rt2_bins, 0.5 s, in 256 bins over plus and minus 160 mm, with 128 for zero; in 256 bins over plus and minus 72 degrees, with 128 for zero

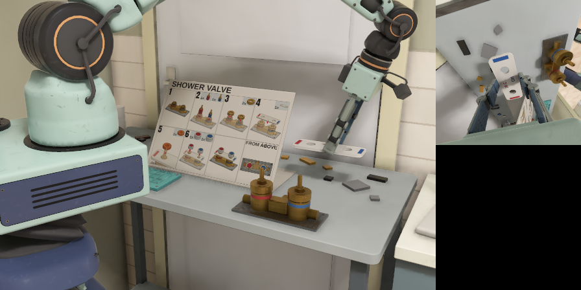R 604 -18 121, -15 32 -94, -90 -43 -1, 52. Base. Camera -193 -702 450, 54 78 -31, 82 -57 -1

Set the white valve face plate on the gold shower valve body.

0 49 97 150 128 128 126 169 128 128 128
